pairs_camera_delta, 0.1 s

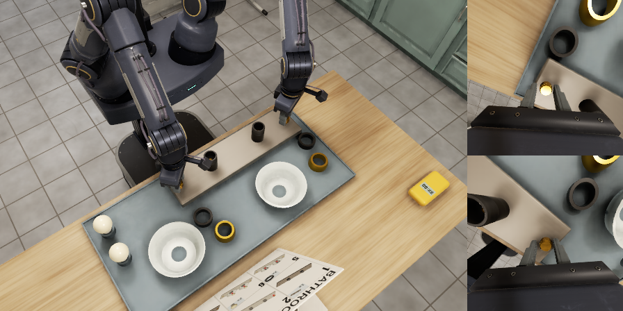R -154 75 1064, -1 52 86, -17 84 -51, 33. L 162 -120 1185, -1 52 86, -52 73 -45, 33. Base. Camera 1006, 1 -51 -86

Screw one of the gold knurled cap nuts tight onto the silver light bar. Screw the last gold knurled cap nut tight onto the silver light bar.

R: position x=+0 y=+0 z=+0 rotation rx=+0.4 ry=-14.9 rz=-24.9 | L: position x=-1 y=+1 z=+1 rotation rx=+0.4 ry=-14.9 rz=-24.9 | base forward=+0 left=+0 turn_left=+0.0
